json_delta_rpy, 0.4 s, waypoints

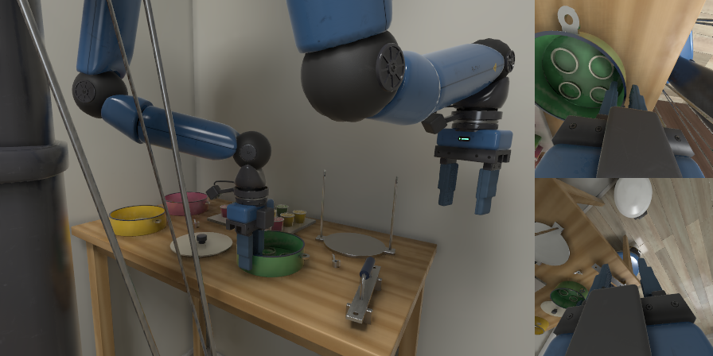R 509 -170 182, 0 0 -100, 0 -100 0, 50. L 239 89 31, 0 0 -100, -91 -40 0, 24. Base. Camera -47 -449 317, 51 84 -19, 86 -51 2

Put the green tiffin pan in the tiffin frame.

{"right": {"position": {"x": -0.1, "y": -0.4, "z": -0.5}, "rotation": {"roll": -0.1, "pitch": -0.1, "yaw": 0.0}}, "left": {"position": {"x": -0.8, "y": 0.2, "z": 0.5}, "grip": 0.00}, "base": {"forward": -0.8, "left": -0.1, "turn_left": 0.0}}
